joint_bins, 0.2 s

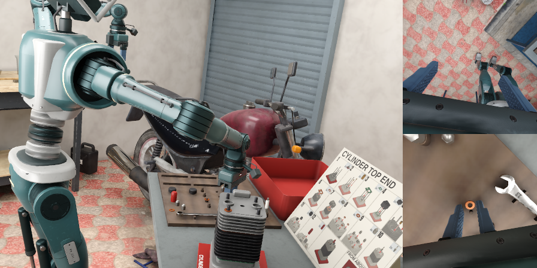R joints 69 64 -92 90 -100 69 -87, 450 -381 31, 0 0 -100, -90 -43 0, 24. L joints -9 120 26 112 123 -92 32, 356 348 372, 0 0 -100, 0 -100 0, 110. Torso joints 489. Base. Camera -396 -1345 592, 57 78 -26, 82 -56 12

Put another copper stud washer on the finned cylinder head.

126 126 127 126 127 125 128 55 128 128 128 128 128 128 128 255 128 128 128 128
